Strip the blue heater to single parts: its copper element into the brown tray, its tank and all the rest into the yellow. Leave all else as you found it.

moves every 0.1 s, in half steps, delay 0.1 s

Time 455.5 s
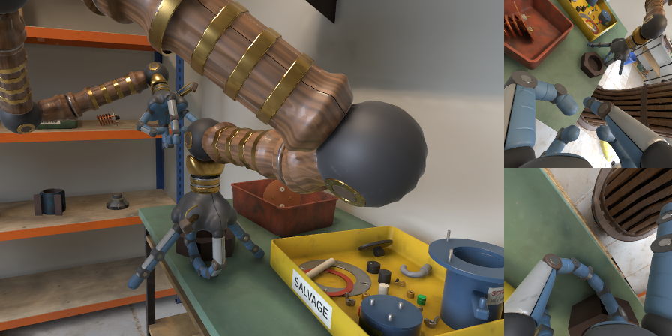C513 R481600440500600500443500582006t500488664i646500658m500514664r358500661e534518351 L448545534536565433530424443014t500500678i534500632m500466632r466500632e334532538

Ri491500507r507500506
Ri491500507r508500506
R499496498i492500506r508500506
R499492498i492500506r508500506
R501490498i492500505r508500505
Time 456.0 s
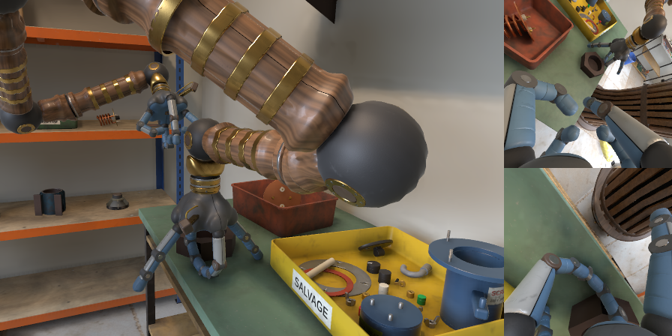C513 R481600440500600500443500582005t500489662i635500667m500513662r364500666e534518351 L448545534536565432530424443014t500500678i534500632m500466632r466500632e334532538

R501488498i492500505r508500505
R499482498i493500504r507500505
R499476498i492500504r508500505
R501472498r506500503
R501470498i495500503r500500499
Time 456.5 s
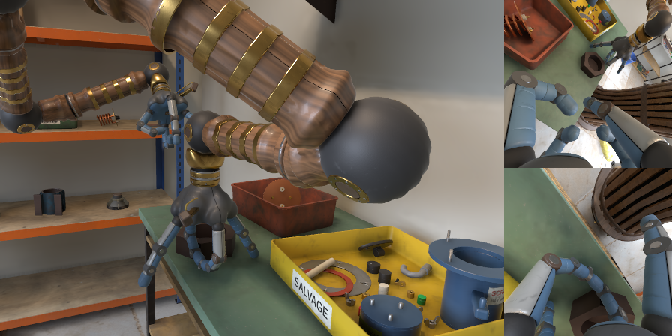C513 R481595440500600500443500582005t500489662i623500674m500513662r376500674e535516351 L448545534536565432530424443014t500500678i534500632m500466632r466500632e334532538

R501470498i495500502r500500499
R501474498r504500502
R499484498
Ri498500501r506500503
hold
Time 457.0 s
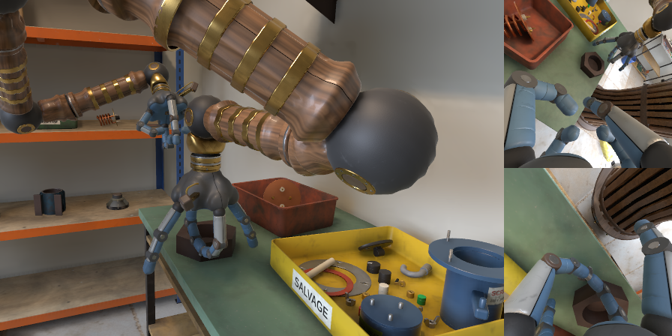C513 R481589440500600500443500582005t500489662i616500677m500513662r381500676e536514351 L448545534536565432530424443014t500500678i534500632m500466632r466500632e334532538

hold
R503480497500498500500
R512460495500496500500
R535448494500490500500
R561444491500482500500
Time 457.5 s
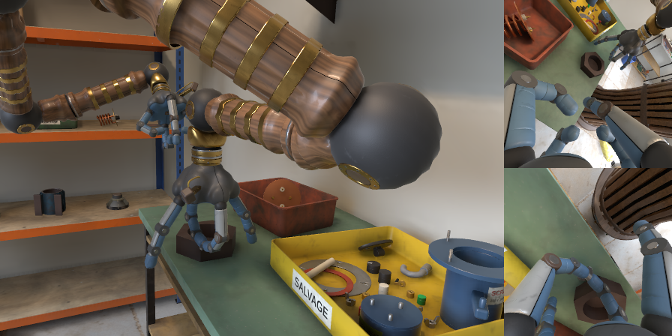C513 R483583439500600500441500581005t500489662i615500677m500513662r383500677e538510350 L448545534536565432530424443014t500500678i534500632m500466632r466500632e334532538

R583450486500478500500
R594462485500474500500
R601472483500472500500
R604480484500474500500
R604488484501474498500e510442459
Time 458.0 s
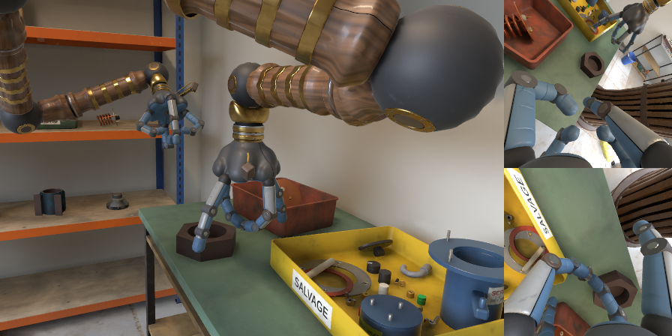C513 R507572436500600500424500565005t500489662i615500677m500513662r383500677e544492338 L448545534536565432530424443014t500500678i534500632m500466632r466500632e334532538

R604492484501474498500e506450464
R604498484501474498500e503458470
R602504486500474500500
R600516485500474500500
R596530486502474499500
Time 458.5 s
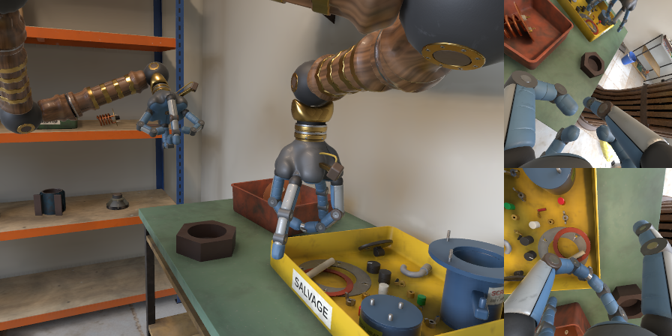C513 R536572432499600499410500544005t500489662i615500677m500513662r383500677e545481330 L448545534536565433530424443014t500500678i534500632m500466632r466500632e334532538

R581552488502476499500
R561570491501480498500
R535576494e498528514
R513570498501496496500
R500556500
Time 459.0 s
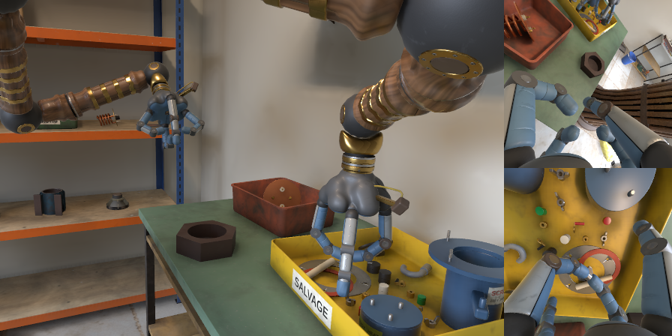C513 R554589430499600500404500528005t500489662i615500677m500513662r383500677e544487332 L448545534536565433530424443014t500500678i534500632m500466632r466500632e334532538

R496540499
R497520497
R496506499
hold
hold
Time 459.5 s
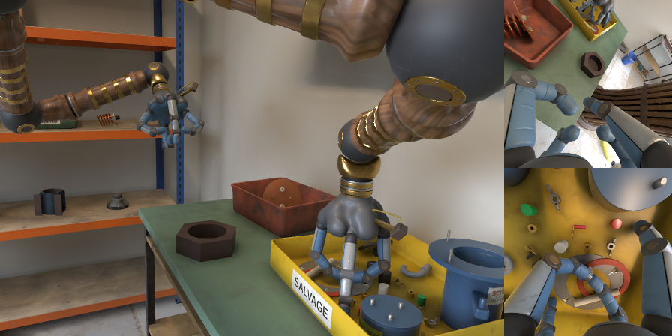C513 R553596430501600500404501528005t500489662i615500677m500513662r383500677e543490332 L448545534536565433530424443014t500500678i534500632m500466632r466500632e334532538

Rt500503498m500494497r501500500
Rt500501499m500498499
Rt500499500m500501500r499500500
Rt500498500r499500500
Rt500498500m500502499
Rt500498500m500502500r501500500
